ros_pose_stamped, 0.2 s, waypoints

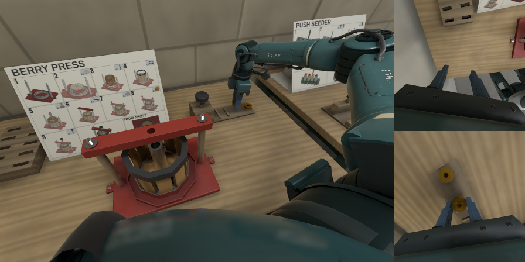R 515 -450 53, 0 0 -100, -90 43 0, 32. L 460 397 286, 0 0 -100, -54 -84 0, 51. Base. Head -28 47. Camera 99 -38 485, 60 -32 -74, -47 -88 0
right_pose: {position: {x: 0.5146, y: -0.4503, z: 0.0534}, orientation: {x: -0.534, y: 0.845, z: 0.000, w: 0.000}}
right_gripper: {position: 0.0318}
left_pose: {position: {x: 0.4603, y: 0.3970, z: 0.2856}, orientation: {x: 0.960, y: -0.281, z: 0.002, w: 0.002}}
left_gripper: {position: 0.0509}
base: {forward: 0.0000, left: 0.0000, turn_left: 0.000}
head: {pan: -0.494, tilt: 0.826}

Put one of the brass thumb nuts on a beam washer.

right_pose: {position: {x: 0.5060, y: -0.4137, z: 0.0954}, orientation: {x: -0.539, y: 0.843, z: 0.000, w: 0.000}}
right_gripper: {position: 0.0187}
left_pose: {position: {x: 0.4602, y: 0.3972, z: 0.2855}, orientation: {x: 0.960, y: -0.281, z: 0.002, w: 0.002}}
